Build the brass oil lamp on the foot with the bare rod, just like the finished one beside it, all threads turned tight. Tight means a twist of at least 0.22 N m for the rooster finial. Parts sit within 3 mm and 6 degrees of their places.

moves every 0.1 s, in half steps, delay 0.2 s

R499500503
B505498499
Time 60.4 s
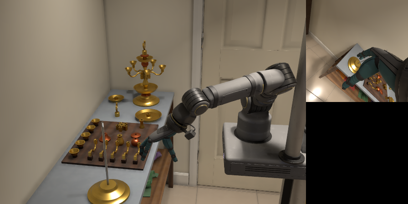C525 R501655475500600500401500514080t513490603i518589604m503590605e598606510

B517492495
B531484491
B540479488
B540480489
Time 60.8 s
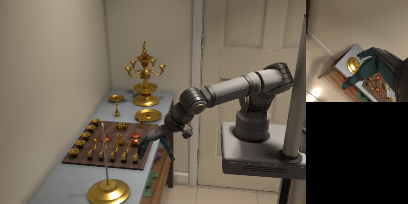C525 R495655480500600500401500515080t513490603i518589604m503590605e591606514

B531485491
hold
hold
hold
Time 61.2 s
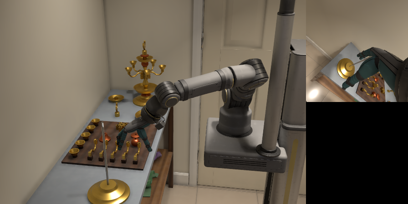C525 R480656492500600500402500518080t513490603i518589604m503590605e579606523

hold
hold
hold
hold
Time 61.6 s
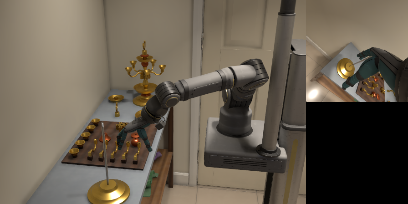C525 R482655491500600500402500518080t513490603i518589604m503590605e579606522

hold
hold
Ri501500500m501500500
Ri502500500
Rm502500500
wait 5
Re493488510
Re488476521
Re483466530
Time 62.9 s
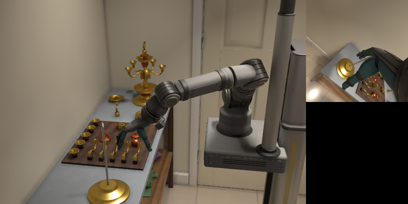C525 R482655491500600500402500518080t513490603i520589604m506590605e579605523

R500494511t500504501i500492501m500495500e485462535
R502482530t500510501i500487501m500489500
R507466558498498501500t500512501i500487500m500488500
R511450587499496503500t500513500i500489500m500488500
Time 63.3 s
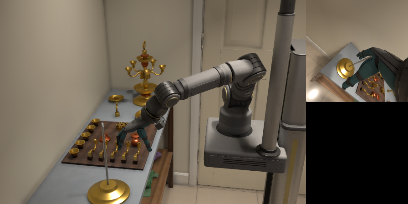C525 R482655492500600500402500518080t513492604i520584605m506587605e577600528

R516438612499494503500t500511500i500495500m500488500
R516432627501494502500t500505500i500495500m500495500
R514434637500494500500t500505500i500496500m500495500
R509442645500494500500t500508500i500496500
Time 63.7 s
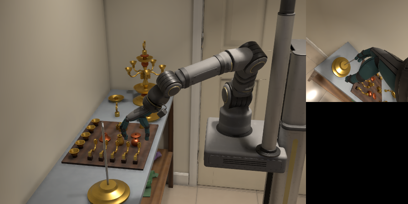C525 R483649502498600499401499516054t513506605i520572605m505573605e580593535

R500456649500492500500t500501500i500499500m500498500
R491474654500490500500t500504500i500497500m500497500
R480492654501490497500t500499500i501500500m500499500
R468510653501490497500
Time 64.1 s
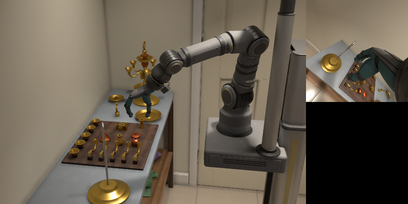C525 R485638526497600499401498512044t513512605i520568605m505568605e586583555

R458526649499488498500i500501500
R449544644500488500500
R444556638500488500500
R439566631500488500500
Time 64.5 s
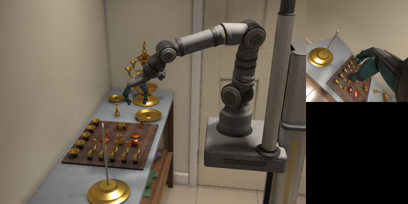C525 R480640549499600498400499505043t513511605i520567605m505567605e583581564

R436572626502490499500
R434578620502490499500
R432580616500492500500
R430584613500492500500
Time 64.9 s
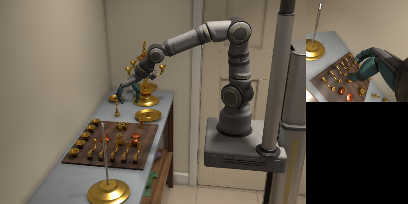C525 R472648567499600498400499500043t513511605i520567605m505567605e574581573

R429588609500492500500
R427592606
R427596601502496499500
R426598597503496501500
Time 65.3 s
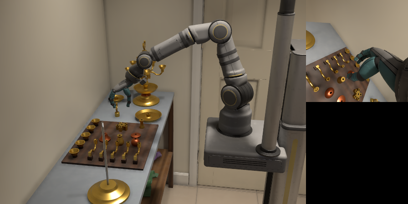C525 R460663586500600498400500494043t513511605i520567605m505567605e557588591

R424600594
R423600592
R428602588503498501500
R435604575
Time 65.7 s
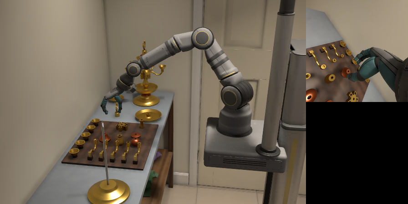C525 R450676600500600499400500492043t513511605i520567605m505567605e547597600

R449598556
R467586533
R482564513
R493538503
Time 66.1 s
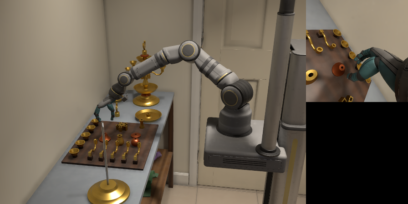C525 R439694613501600500400500491043t513511605i520567605m505567605e534616609

hold
hold
hold
hold
